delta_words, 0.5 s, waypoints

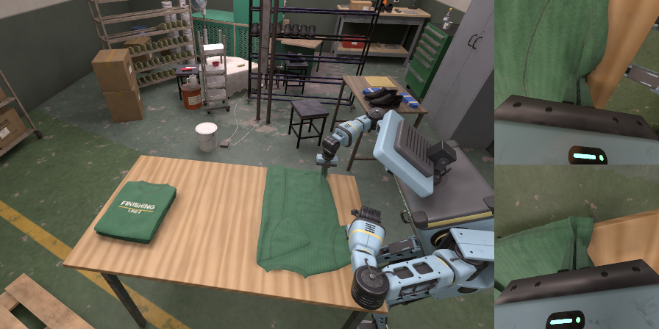R 454 1029 1129, 0 100 -1, 99 0 -14, 3. L 484 1027 646, 1 100 -1, 99 -1 -14, 3. Base. Camera 1045, 1 65 76, 100 -1 0

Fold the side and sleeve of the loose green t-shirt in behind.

R left 4 up 15 away 1 open 1 L left 10 up 39 away 1 tipaway 0 close 3 B500500500
